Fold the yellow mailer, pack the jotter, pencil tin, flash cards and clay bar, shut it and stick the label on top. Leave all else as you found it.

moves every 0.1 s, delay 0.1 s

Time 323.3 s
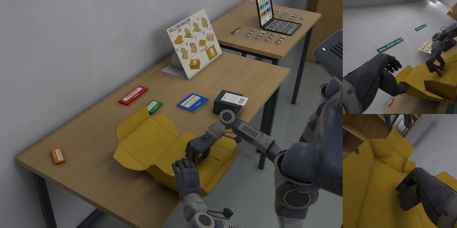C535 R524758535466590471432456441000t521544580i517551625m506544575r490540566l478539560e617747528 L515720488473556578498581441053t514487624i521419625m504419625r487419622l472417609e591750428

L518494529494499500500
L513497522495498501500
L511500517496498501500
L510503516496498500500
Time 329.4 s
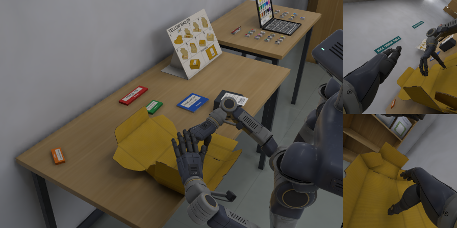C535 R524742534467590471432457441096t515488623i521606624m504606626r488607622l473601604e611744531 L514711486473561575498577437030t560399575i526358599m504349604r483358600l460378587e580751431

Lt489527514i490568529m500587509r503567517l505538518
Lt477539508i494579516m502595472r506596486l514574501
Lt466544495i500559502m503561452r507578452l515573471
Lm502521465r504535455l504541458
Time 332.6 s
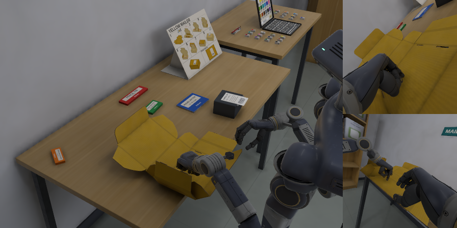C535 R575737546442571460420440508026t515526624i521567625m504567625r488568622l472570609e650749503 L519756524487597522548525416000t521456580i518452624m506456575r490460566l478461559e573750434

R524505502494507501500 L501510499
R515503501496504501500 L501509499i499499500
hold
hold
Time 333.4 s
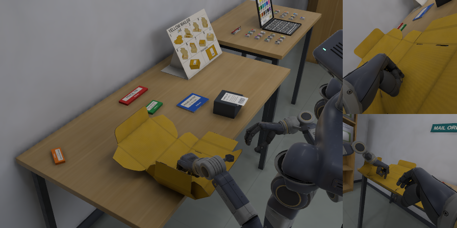C535 R583739546439568461422441519026t515526624i521567625m504567625r488568622l472570609e655746495 L519757524486596524548527417000t521456580i517453624m506456575r490460566l478461559e575750432

R481519511500500499500
R477523511
R477521509
R480517506
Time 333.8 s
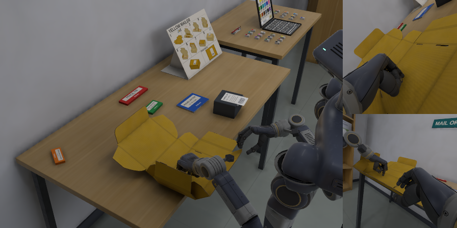C535 R575747550439569460421441519026t515526624i521567625m504567625r488568622l472570609e653747499 L519757524486596524548527417000t521456580i517453624m506456575r490460566l478461559e575750432

R484514505
R490508503
Li499498501
R500500500
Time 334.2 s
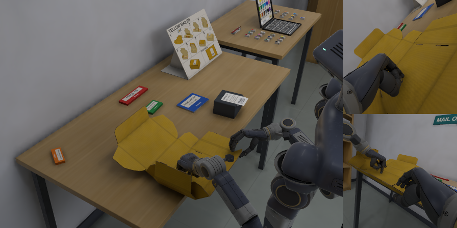C535 R569752552439569460421441519026t515526624i521567625m504567625r488568622l472570609e651748502 L519757524486596524548527417000t521456580i517453624m506456575r490460566l478461559e575750432

Li499497501
hold
R496496503499500499500
R492491505499500498500
R490489506499501496500 Li499497501
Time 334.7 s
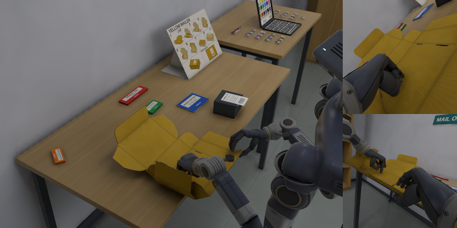C535 R569752552439569460421442520026t515526624i521567625m504567625r488568622l472570609e651748503 L519757524486596524548527417000t521456580i517453624m506456575r490460566l478461559e575750432

R489490506499501494500
R488491506499501494500
R487492505498501494500t499501500 Li499496501
R484491504498501492500t499502500
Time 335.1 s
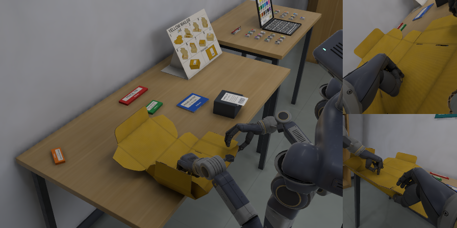C535 R564748555444573460417448521027t515525624i521567625m504567625r488568622l472570609e646750508 L519757524486596524548527417000t521456580i517453624m506456575r490460566l478461559e575750432

R481490503497501490500
R478490498496501488500t500504500 Li499495502
R477491494496502487500
R477492488496502486500t501504500
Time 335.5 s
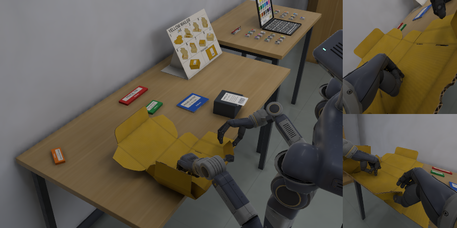C535 R557744556455578457411463525027t514525624i521567625m504567625r488568622l472570609e638751516 L519757524486596524548527417000t521456580i517453624m506456575r490460566l478461559e575750432

R479494484496502486500 Li499496501
R483497481497502487500t502503500 Li499495501
R487499478497502489500 Li499495502
R491503476497502491500 Li498492502
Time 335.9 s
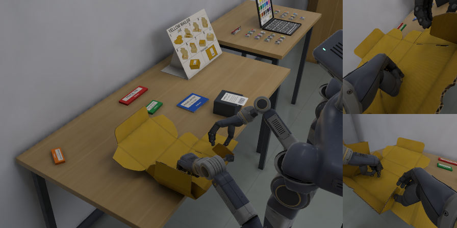C535 R548742549471584454406484529025t514527625i521567625m504567625r488568622l472570609e629750522 L519757524486596524548527417000t521456580i517452624m506456575r490460566l478461559e575750432

R495506475497502492500t502501500 Li499496502
R499509476497501493500t502500500 Li499493502
R501512478498501494500t502499500 Li499497501
R504515480498502494500 Li499494502
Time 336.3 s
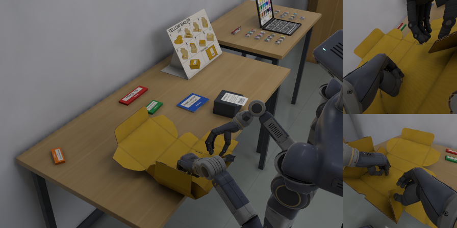C535 R546744538481585450405497532023t515529625i521567625m504567625r488568622l472570609e630750521 L519757524486596524548527417000t521456580i517452624m506456575r490460566l478461559e575750432

R507516483497502493500t501498500 Li499493502
R505510490t500498500 Li499494502
R501503498t500497500 Li499497501
R497492510501499503500
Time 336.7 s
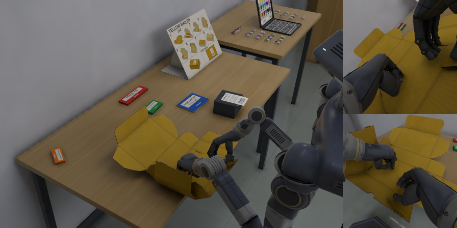C535 R549750531487585448406506534023t516529624i521567625m504567625r488568622l472570609e634751519 L519757524487596524548527417000t521456580i517452625m506456575r490460566l478461559e575750432

R493483521503498507500t500497500
R495482529504498510500t499498500
R502485532504498511500t499499500
R512484531503498510500t499500500
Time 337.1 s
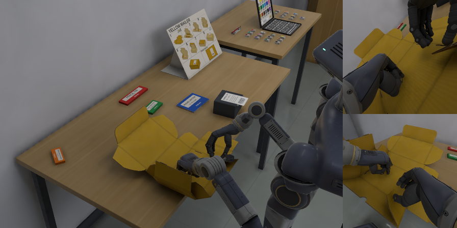C535 R547744539480585451405496532026t516526624i521567625m504567625r488568622l472570609e630750521 L519757524487596524548527417000t521456580i517453624m506456575r490460566l478461559e575750432

R522481526503498509500
R528474514502499507500t500501500 Li499496501
R529470502
R519479497
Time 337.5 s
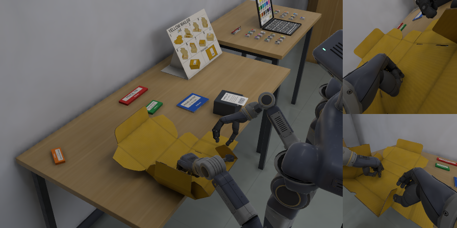C535 R556733550469583454406481529026t515526624i521567625m504567625r488568622l472570609e628750524 L519757524487596524548527417000t521456580i517453624m506456575r490460566l478461559e575750432

Li499494501
R500499499
hold
hold
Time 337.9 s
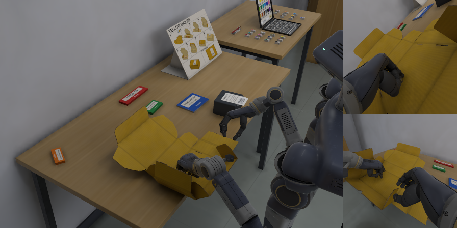C535 R560730550469583454406482529026t515526624i521567625m504567625r488568622l472570609e627750525 L519757524487596524548527417000t521456580i517453624m506456575r490460566l478461559e575750432

Li499493502
R496501504503498502500t500492500i500508500m500508500r500508500l500508500
R488502512508494505500t500487500i500513500m500513500r500512500l500513500
R482504518511491507500r500511500 Li499493502
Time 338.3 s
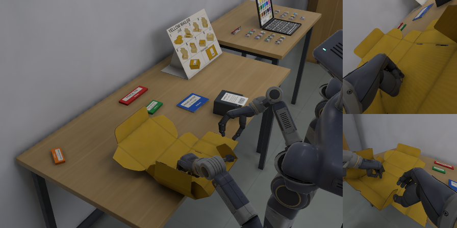C535 R558730551469584456406479526034t515523624i521571625m504571625r488572622l472574610e627750525 L519757524487596524548527417000t521456580i517453624m506456575r490460566l478461559e575750432

R480505521512490509500
R480505521512490509500e486496508
R480504520512490509500
R480504519513490509500 Li498492502
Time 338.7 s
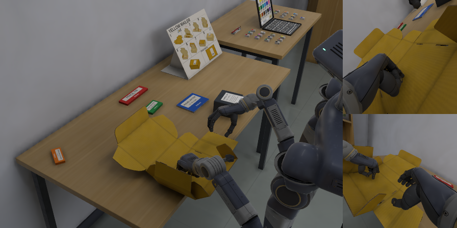C535 R549732561464587466407463506051t515514624i521580625m504580625r488580622l472583609e622748529 L519757524486596524548527417000t521456580i517453624m506456575r490460566l478461559e575750432

R481505520513491509500
R481505520512491509500
R481505520512490508500
R481504520513490508500
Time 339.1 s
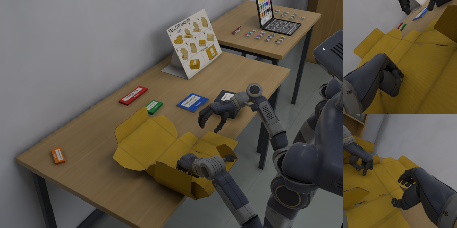C535 R540734570456586476414452484051t515513624i521580625m504580625r488580622l472583609e616746534 L519757524487596524548527417000t521456580i517453624m506456575r490460566l478461559e575750432

R481504520513491509500 Li498491502
R481505520513491509500
R481505520512490509500
R481506520512490509500 Li498490503
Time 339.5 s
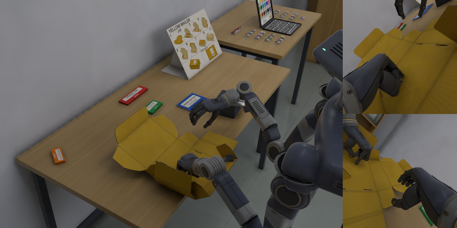C535 R531736579448584485425446462051t515513624i521580625m504580625r488580622l472583609e611742541 L519757524487596524548527417000t521456580i517453624m506456575r490460566l478461559e575750432

R482508518512491508500
R484515513509494506500
R487526506 Li498491502
R490532498
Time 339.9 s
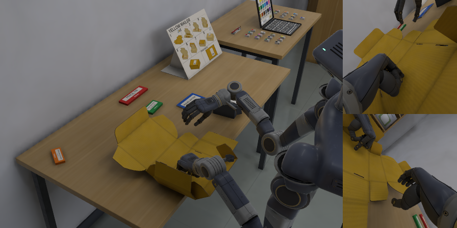C535 R523742586440580490436445446051t515513624i521580625m504580625r488580622l472583609e607737548 L519757524487596524548527417000t521456580i517452625m506456575r490460566l478461559e575750432

R492530493
R494521494501500500500 Li498490503
R497509497
R499502499
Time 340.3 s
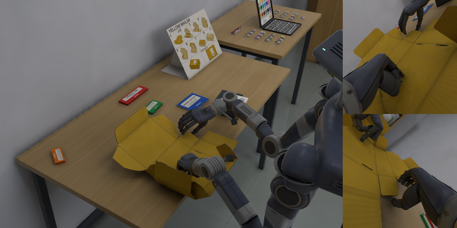C535 R519753584440579490436445446051t515514624i521580625m504580625r488580622l472583609e607738546 L519757524487596524548527417000t521456580i517452625m506456575r490460566l478461559e575750432

Li498492502
hold
R498501496
R494501491t500498501 Li499493502
R493499487t501498501
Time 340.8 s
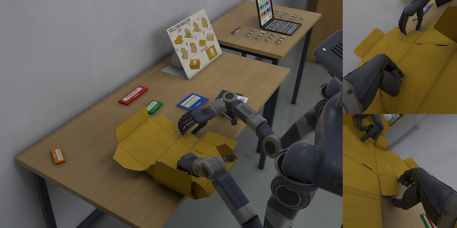C535 R519753584440580491436446446051t514514624i521580625m504580625r488580622l472583609e607738545 L519757524486596524548527417000t521456580i517452624m506456575r490460566l478461559e575750432

R495496488499499500500 Li499493502
R498493491498499499500
R502488493498499499500t503502500 Li498494502
R504486493498498499500t504504500
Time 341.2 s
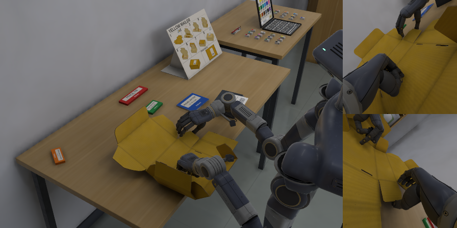C535 R517751580441580490436446446056t513509625i521580625m504580625r488580622l472583609e607739543 L519757524486596524548527417000t521456580i517452624m506456575r490460566l478461559e575750432

R504486492497498499500t504505500 Li498492502
R505486491497498499500t504505500 Li498493502
R505487489497498500500 Li498492502
R505487486498498500500
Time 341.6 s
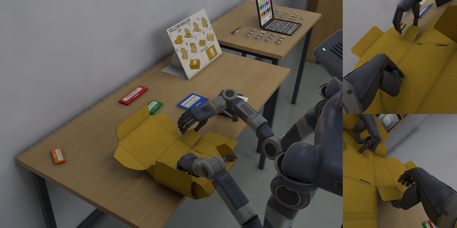C535 R520745577443581485437445446053t515512625i521580625m504580625r488580622l472583609e607739544 L519757524487596524548527417000t521456580i517453624m506456575r490460566l478461559e575750432

R504487482498498501500t502503500
R501488478499498502500t502502500
R497489477501499502500
R492492477502500502500t501501500
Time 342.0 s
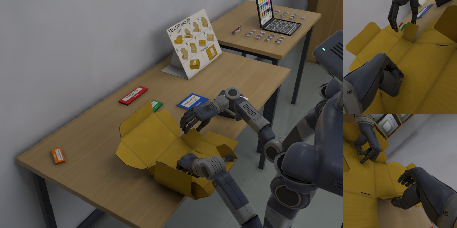C535 R521740569442579481439443445051t516514625i521580625m504580625r488580622l472583609e608741540 L519757524487596524548527417000t521456580i517452624m506456575r490460566l478461559e575750432

R488495477501500503500
R485499479501500502500
R483504482t500501500
R481508485
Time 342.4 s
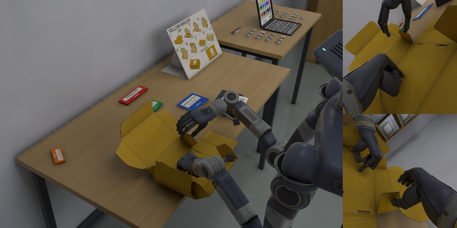C535 R516737559440578483441442444051t516514625i521580625m504580625r488580622l472583609e609742536 L519757524487596524548527417000t521456580i517452624m506456575r490460566l478461559e575750432

R481512487
R482515490t499501499 Li498491502
R484518494
R488516497t499500500
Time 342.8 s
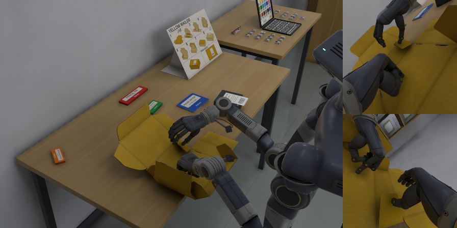C535 R507744553440578483441442444051t516514624i521580625m504580625r488580622l472583609e607742534 L519757524487596524548527417000t521456580i517452624m506456575r490460566l478461559e575750432

R494508498 Li498490503
R502497501
R512486504t500499500 Li498491502
R519481508 Li498493502
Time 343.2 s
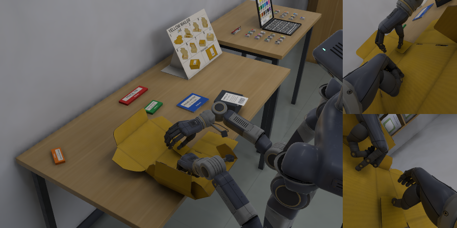C535 R506745553440578483441442444050t515514624i521580625m504580625r488580622l472583609e607742534 L519757524487596524548527417000t521456580i517452625m506456575r490460566l478461559e575750432

R522482512 Li498492502
R524484516 Li498493502
R525486518
R526483515 Li498492502
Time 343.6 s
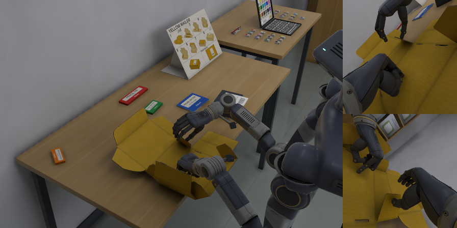C535 R515738558439578484441442444052t515513624i521580625m504580625r488580622l472583609e609743535 L519757524487596524548527417000t521456580i517452625m506456575r490460566l478461559e575750432

R526475509
R521477504
R510488501
hold
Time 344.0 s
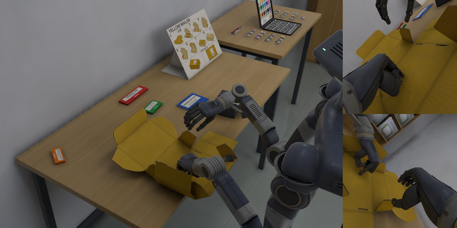C535 R526729562439578484441442444052t515513624i521580625m504580625r488580622l472583609e610742538 L519757524487596524548527417000t521456580i517452625m506456575r490460566l478461559e575750432

R500500500
hold
R499499500502498497500t500508500i500492500m500493500r500492500l500493500
R497498501506495492500t500503500i500498500m500499500r500494500l500494500
